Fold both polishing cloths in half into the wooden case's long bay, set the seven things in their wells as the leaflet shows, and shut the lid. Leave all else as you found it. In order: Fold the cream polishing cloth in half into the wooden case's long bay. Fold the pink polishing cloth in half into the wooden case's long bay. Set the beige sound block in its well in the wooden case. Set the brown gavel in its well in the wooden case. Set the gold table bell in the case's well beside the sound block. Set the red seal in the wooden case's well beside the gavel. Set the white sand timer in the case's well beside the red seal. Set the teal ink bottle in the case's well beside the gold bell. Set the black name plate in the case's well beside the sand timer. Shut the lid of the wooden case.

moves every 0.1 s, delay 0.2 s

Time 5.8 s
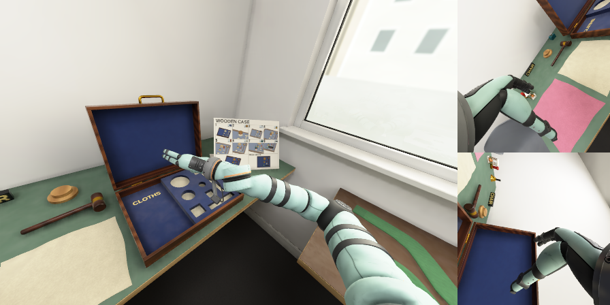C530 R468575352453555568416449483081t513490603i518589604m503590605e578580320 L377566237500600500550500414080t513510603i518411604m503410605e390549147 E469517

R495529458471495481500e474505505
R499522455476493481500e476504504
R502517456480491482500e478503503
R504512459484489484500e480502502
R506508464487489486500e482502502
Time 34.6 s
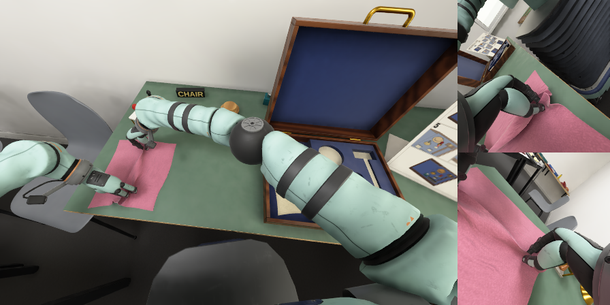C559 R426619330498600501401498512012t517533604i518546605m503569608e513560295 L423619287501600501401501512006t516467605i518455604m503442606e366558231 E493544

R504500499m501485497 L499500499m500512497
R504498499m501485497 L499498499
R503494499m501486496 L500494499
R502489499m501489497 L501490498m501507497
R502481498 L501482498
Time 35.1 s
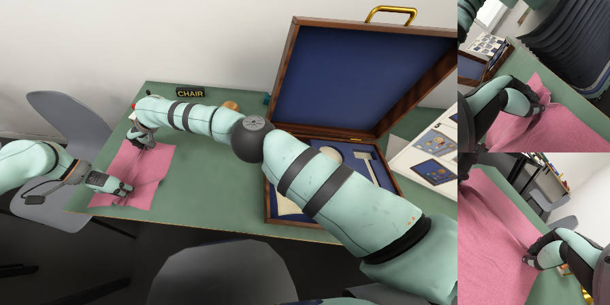C559 R427618329500600500401500512003t518533604i518546605m503551605e514559295 L422618286500600500401500512002t516468605i518456604m503452605e367556230 E493544

R503475498m500497499e503484505 L501475499
R503477498 L501478499
R502483499 L501485499
R502491499 L501492499
L501496499
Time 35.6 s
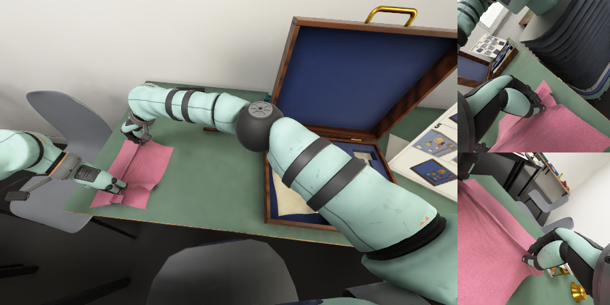C559 R427609329500600500401500512000t518533604i518546605m504543603e516552298 L422609286500600500401500512001t516469605i518456604m503454604e366550229 E493544

hold
hold
R505487499 L504488498
R511476499 L510477498
R523469498 L523470498
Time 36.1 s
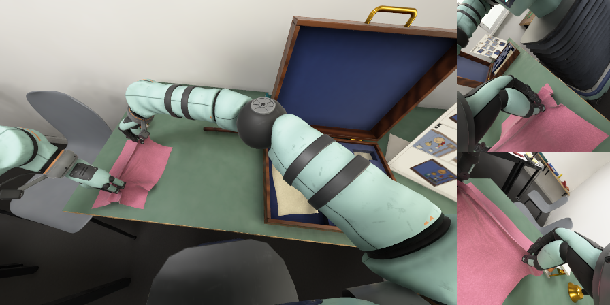C559 R428607329500600500401500512000t518533604i518546605m504543603e518551299 L423607286500600500401500512001t516469605i518456604m503454604e366548229 E493544

R535468498 L534469498
R544472499e546475518 L542472499
R547476499 L546477499
R549481498 L548482498
R550484498 L550485497
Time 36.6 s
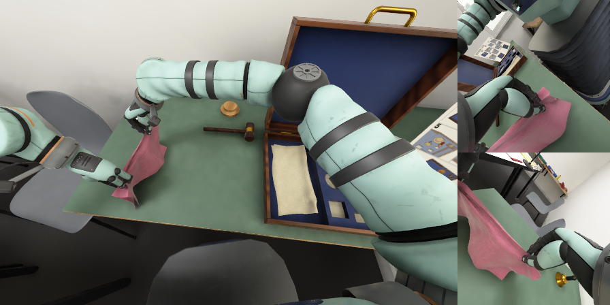C559 R443593329500600501401500512000t518533604i518546605m504542603e540538309 L438593286499600500401499512001t516469605i518456604m503454604e368549239 E493544

R550486498 L551487497
R550488498 L550489498
R551490498e546493497 L550490498500499499500
R551492498e545495494 L550492498
R550493498499499500500e544498491 L550493498
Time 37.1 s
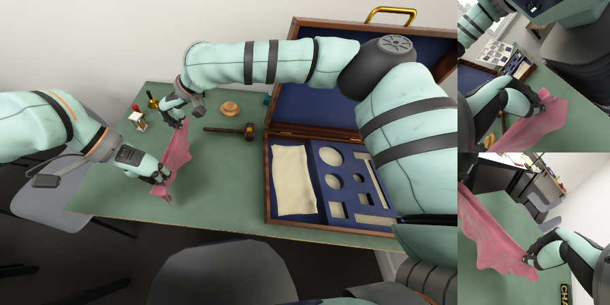C559 R470585328500600501401499512000t518533604i518546605m504542602e566532309 L465586285499600500401499512001t516469605i518456604m503454604e379555263 E493544

R550494498 L551494497
R550495498 L551495497
R549496498 L550496497
R548498498 L548497498
R546498498 L546498498
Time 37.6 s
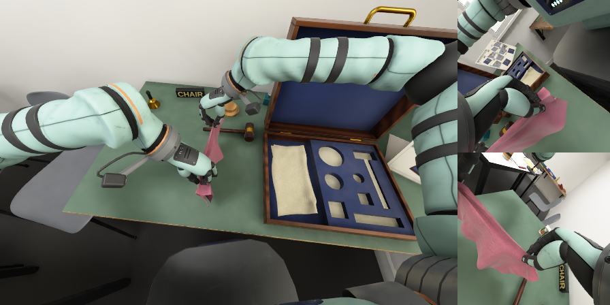C559 R496583328499600501401499512000t518533604i518546605m504542602e591531302 L491583284499600500401499511001t516469605i518456604m503454604e401555284 E493544

R545499498 L545499497
R543500498500499499500 L544500497e543503516
R541501497e526499478 L541502497e541505512
R539503497e523499478 L538504497e538505508
R537505497 L537506496e536507505
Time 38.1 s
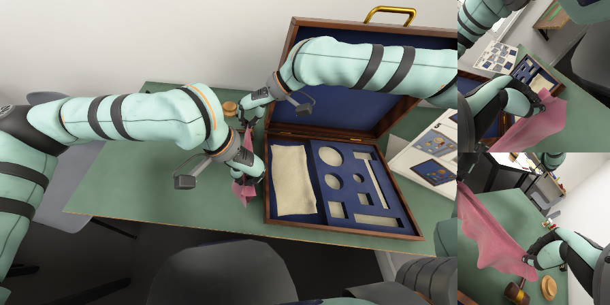C559 R520583327499600501401499511000t518533604i518546605m504542602e608531289 L515583284499600500401499511001t516469605i518456604m503454604e424554295 E493544

R535508496 L535509496e534509502
R533510497 L533511496500499498500e530512500
R531512497 L531512496500499497500e527515498
R529514497 L529515497500500497500
R527515498 L527516497500500496500
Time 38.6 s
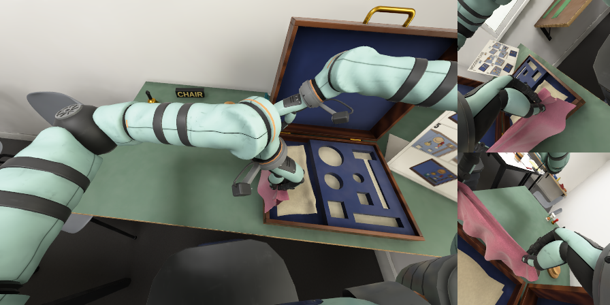C559 R539588326499600501401499511000t518533604i518546605m504542602e618532278 L535588282500600500401500510001t516469605i518456604m503454604e442558296 E493544

R525517498 L525517497500500496500
R523518498 L523519498500500496500
R521519498 L521520498500500495500
R520519498 L519520498500500495500
R518519498 L517520498500500495500
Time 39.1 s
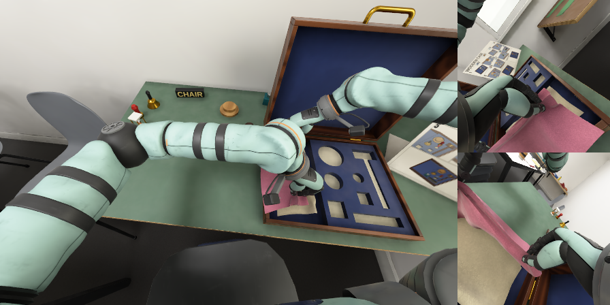C559 R554598325499600500401499511000t518533604i518546605m504542602e623534271 L549598282506600499401506511001t516469605i518456604m503454604e452568293 E493544

R517519498 L517520497500500495500
R516518498 L516520497500500495500
R515517498 L514519498500499496500
R512513498 L511515498500499497500
R508509498 L508510498500500498500
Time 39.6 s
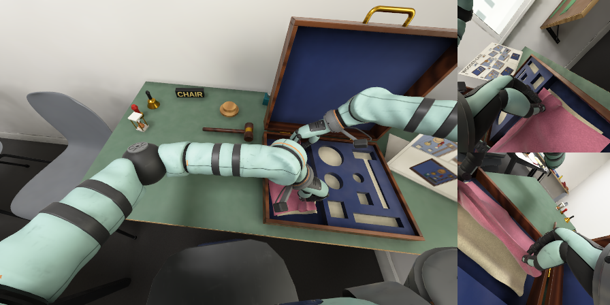C559 R564609324500600500401499511000t518533604i518546605m504542602e625537268 L559609281514599498402515511001t516469605i518456604m503454604e458577288 E493544

R504504499 L504505498
hold
hold
hold
Rt494494500i500506501m500508503 L500498498t496503499i500493502m500495501
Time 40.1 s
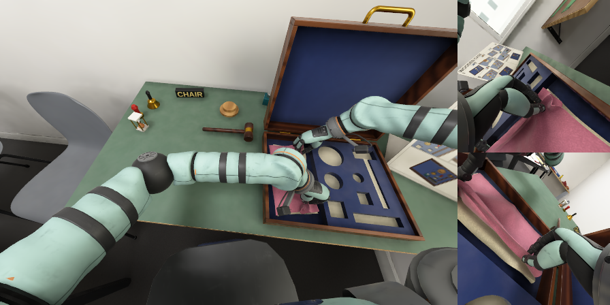C559 R567613324500600500401500511000t518533604i518546605m504542602e625538268 L562613281517599498402517510001t516469605i518456604m503454604e459580286 E493544

R500497499t492487500i500513501m500514503 Lt495510499i500485502m500488501e501496502
Rt493481500i500520500m500515502 L500498499t495518499i500477501m500481501e501492504
R500497499t498486500i500514500m500514500 L500498499t499515500i500479499m501482499e501492504
Rt501493500i500506500m500509500 L500498499t500508500i500492499m500492499e501495502
R500497499 L501497499t501502500i500501500m500499500e501498501
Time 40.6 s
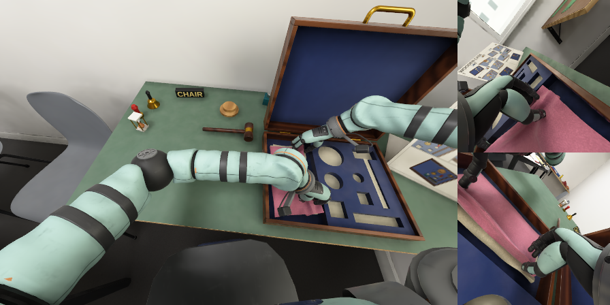C559 R567612324500600500401500511031t511517604i518563605m504559605e625537268 L562613281517599498402517510034t512483604i518436605m503436605e460577287 E493544

R502492498 L502492499m500503501e503496501
R503486498 L503486499
R502481499 L502481498
R500478499 L499478498
R497477499 L496477499
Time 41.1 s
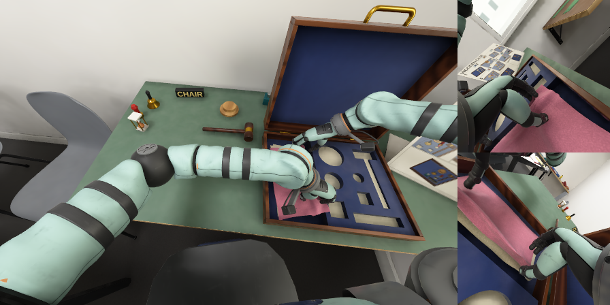C559 R569607324500600500401500511036t512515604i518564605m504563605e625535266 L564608280517599498402517510036t512485604i518437605m504436606e461573288 E493544

R495478499 L495478500
R495482500 L496483500
R496488499 L497488499
R498493499 L498493499
hold
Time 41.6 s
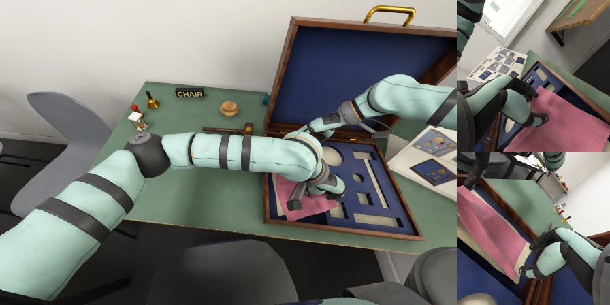C559 R567598324500600500401500511036t512515604i518564605m504563605e626532264 L562599281517599498402517510036t512485604i518437605m504436606e460568291 E493544

hold
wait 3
R497499499 L498499498
R496499499 L497499498
hold
hold
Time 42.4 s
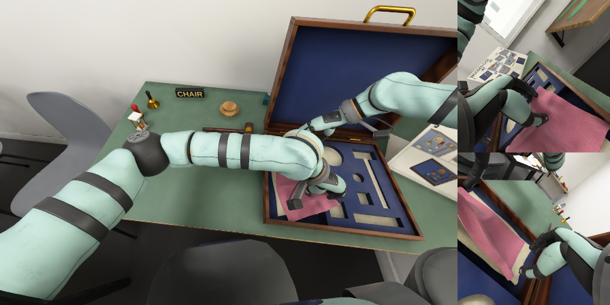C559 R566598324500600500401500511036t512515604i518564605m504563605e625532265 L562598281517599498402517510036t512485604i518437605m504436606e459568291 E493544

hold
R500499498
R501504492501500503500t500496500i500504500m500504500
R503509486501501507500
R504513484501500508500
R503516486501500507500
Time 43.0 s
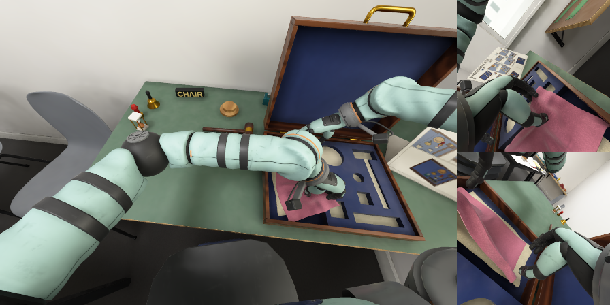C559 R567600321495600501401495511041t512512604i518566605m504566605e627531262 L562598281517599498402517510036t512485604i518437605m504436606e459568291 E493544

R502516490500500505500
R501516494500500503500
R500515496
R499513497
R499510498e498505507
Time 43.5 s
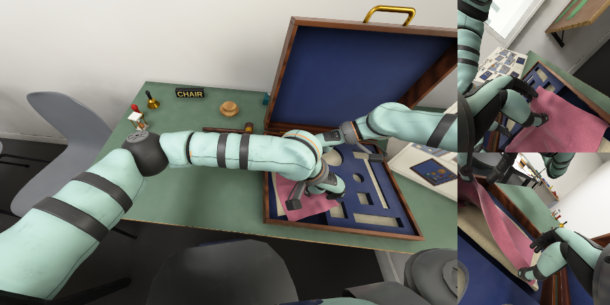C559 R568610317486599502402486511044t512511604i518567605m504567605e628534260 L561598281517599498402517510036t512485604i518437605m504436606e459568291 E493544

R499508499e498502506
Re499503504
hold
R500498499
hold
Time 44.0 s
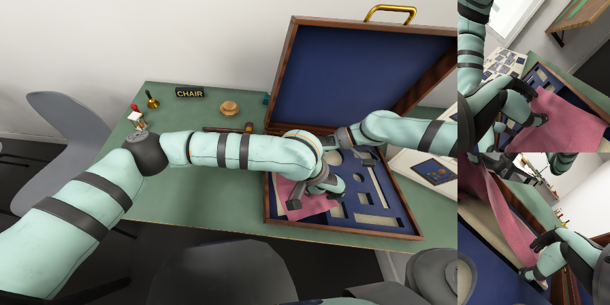C559 R568614317486599502402486511044t512511604i518567605m504567605e627535262 L561598281517599498402517510036t512485604i518437605m504436606e459568291 E493544

hold
R499498499
Rt502508500i500494500m500494500
Rt502517501i501492502m499491502
Rt502518500i501491501m499489500
Rt502518499i500489500m500488499
Ri499486497m501487497
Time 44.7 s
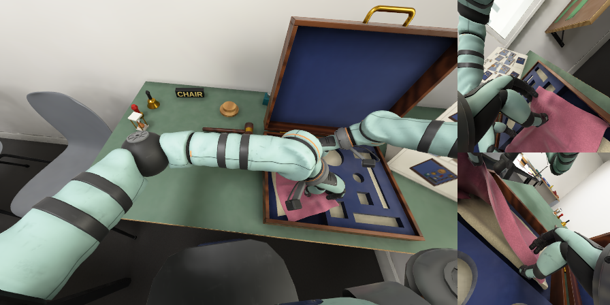C559 R568614317486599502402486511027t514521605i518562607m503561606e627535262 L561598281517599498402517510036t512485604i518437605m504436606e459568291 E493544

Ri499486497m501487497
Ri499489497
hold
hold
hold
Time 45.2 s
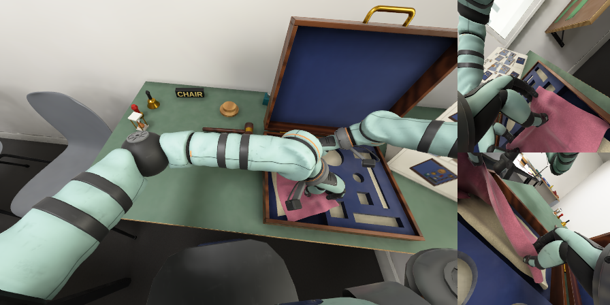C559 R568614317486599502402486511000t515533605i518546605m504544603e627535262 L561598281517599498402517510036t512485604i518437605m504436606e459568291 E493544

hold
Lt501494500i500507500m500506499
Lt502484501i501509501m499510501
Lt502483500i501509501m500511500
Lt502485499i500510499m500512498
Li499513497m501513496
Li499511497
